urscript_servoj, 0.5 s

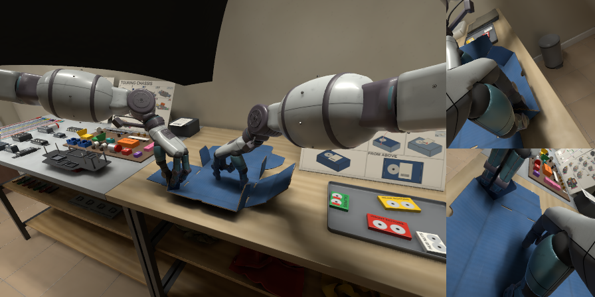R joints 86 38 -100 91 97 -37 -33, 665 -31 873, 0 0 -100, 22 97 0, 54, tips 21 7 154, 21 108 155, 8 54 91. L joints 81 50 -91 101 108 -54 -50, 558 119 907, -14 0 -99, 1 100 0, 0, tips 22 -48 152, 30 -66 155, 6 -66 154. Torso joints 548. Base. Camera 116 -264 1279, 82 38 -43, 40 -92 -4
servoj([1.5006, 0.6574, -1.7490, 1.5878, 1.6897, -0.6476, -0.5730]) # right
rq_move(139) # right
set_thumb([0.021, 0.007, 0.154]) # right
set_index([0.021, 0.108, 0.155]) # right
set_middle([0.008, 0.054, 0.091]) # right
servoj([1.4112, 0.8739, -1.5956, 1.7664, 1.8787, -0.9392, -0.8700]) # left
rq_move(255) # left
set_thumb([0.022, -0.048, 0.152]) # left
set_index([0.030, -0.066, 0.155]) # left
set_middle([0.006, -0.066, 0.154]) # left
set_torso([0.548])
set_base([0.000, 0.000, 0.0000])

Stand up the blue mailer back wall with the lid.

servoj([1.4787, 0.6570, -1.7450, 1.5716, 1.7025, -0.6341, -0.6064]) # right
rq_move(133) # right
set_thumb([0.022, 0.005, 0.154]) # right
set_index([0.021, 0.111, 0.155]) # right
set_middle([0.008, 0.054, 0.090]) # right
servoj([1.4190, 0.6951, -1.5820, 1.3975, 2.1781, -1.2781, -0.9228]) # left
set_thumb([0.024, -0.068, 0.145]) # left
set_index([0.029, -0.052, 0.148]) # left
set_middle([0.007, -0.059, 0.151]) # left
set_torso([0.546])
set_base([0.000, 0.000, -0.0001])
